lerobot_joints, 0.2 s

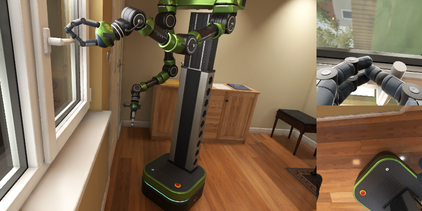R joints 14 -21 92 46 -53 96, 352 -220 746, 8 0 -100, -69 -72 -6, 126, tips 0 -75 146, 12 74 147, -12 74 147. L joints -4 63 47 14 -60 -17, 976 94 1351, 94 -35 2, 2 -1 -100, 0, tips 0 3 144, 12 -5 146, -12 -5 146. Torso joints 735. Camera 1334 778 1360, -75 -58 -32, -64 76 10
{"right_j1.pos": 14.0, "right_j2.pos": -21.1, "right_j3.pos": 91.7, "right_j4.pos": 45.8, "right_j5.pos": -53.1, "right_j6.pos": 95.7, "right_grip.pos": 100, "right_thumb_x.pos": 0.0, "right_thumb_y.pos": -74.8, "right_thumb_z.pos": 145.6, "right_index_x.pos": 11.5, "right_index_y.pos": 73.6, "right_index_z.pos": 146.7, "right_middle_x.pos": -11.5, "right_middle_y.pos": 73.6, "right_middle_z.pos": 146.7, "left_j1.pos": -4.2, "left_j2.pos": 62.6, "left_j3.pos": 47.1, "left_j4.pos": 14.2, "left_j5.pos": -60.5, "left_j6.pos": -17.4, "left_grip.pos": 0, "left_thumb_x.pos": 0.0, "left_thumb_y.pos": 2.8, "left_thumb_z.pos": 143.6, "left_index_x.pos": 11.5, "left_index_y.pos": -4.8, "left_index_z.pos": 146.3, "left_middle_x.pos": -11.5, "left_middle_y.pos": -4.8, "left_middle_z.pos": 146.3, "t1.pos": 735.4}

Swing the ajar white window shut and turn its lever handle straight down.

{"right_j1.pos": 14.2, "right_j2.pos": -20.9, "right_j3.pos": 91.2, "right_j4.pos": 46.0, "right_j5.pos": -53.1, "right_j6.pos": 95.4, "right_grip.pos": 100, "right_thumb_x.pos": 0.0, "right_thumb_y.pos": -74.8, "right_thumb_z.pos": 145.6, "right_index_x.pos": 11.5, "right_index_y.pos": 73.6, "right_index_z.pos": 146.8, "right_middle_x.pos": -11.5, "right_middle_y.pos": 73.6, "right_middle_z.pos": 146.8, "left_j1.pos": -4.4, "left_j2.pos": 64.3, "left_j3.pos": 47.4, "left_j4.pos": 13.9, "left_j5.pos": -62.2, "left_j6.pos": -16.5, "left_grip.pos": 0, "left_thumb_x.pos": 0.0, "left_thumb_y.pos": 3.4, "left_thumb_z.pos": 143.6, "left_index_x.pos": 11.5, "left_index_y.pos": -3.3, "left_index_z.pos": 146.0, "left_middle_x.pos": -11.5, "left_middle_y.pos": -3.3, "left_middle_z.pos": 146.0, "t1.pos": 711.7}
